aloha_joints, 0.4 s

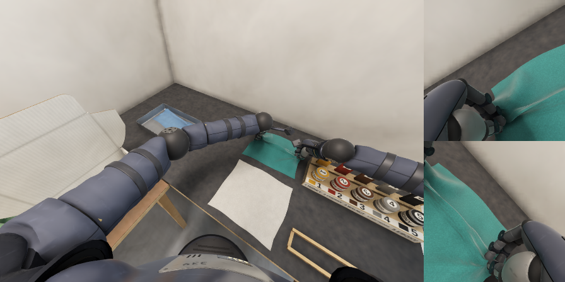R joints 72 73 -93 116 -142 58 -106, 509 -352 905, 0 0 -100, 97 -24 0, 0, tips 16 52 121, 24 62 125, 6 63 123, -10 43 55, -22 42 51. L joints 70 -12 -84 55 37 -64 59, 610 -182 904, 1 -1 -100, -96 27 -1, 0, tips 14 -48 124, 23 -52 124, 7 -61 126, -10 -43 56, -22 -42 51. Torso joints 728. Base. Head 5 50. Camera 127 6 1436, 64 6 -77, 9 -100 0
[1.221, -0.203, -1.466, 0.966, 0.640, -1.125, 1.033, 0.00, 0.014, -0.048, 0.124, 0.023, -0.052, 0.124, 0.007, -0.061, 0.126, -0.010, -0.043, 0.056, -0.022, -0.042, 0.051, 1.249, 1.275, -1.625, 2.018, -2.471, 1.020, -1.845, 0.00, 0.016, 0.052, 0.121, 0.024, 0.062, 0.125, 0.006, 0.063, 0.123, -0.010, 0.043, 0.055, -0.022, 0.042, 0.051, 0.728, 0.000, 0.000, 0.000, 0.086, 0.871]

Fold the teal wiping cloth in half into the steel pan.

[1.307, -0.173, -1.513, 1.026, 0.733, -1.151, 1.065, 0.00, 0.017, -0.069, 0.115, 0.021, -0.048, 0.122, 0.006, -0.049, 0.121, -0.010, -0.043, 0.056, -0.021, -0.042, 0.051, 1.299, 1.289, -1.596, 2.056, -2.406, 1.078, -1.882, 0.00, 0.018, 0.064, 0.115, 0.023, 0.054, 0.122, 0.006, 0.061, 0.122, -0.010, 0.043, 0.056, -0.022, 0.042, 0.051, 0.728, 0.000, 0.000, 0.000, 0.088, 0.872]
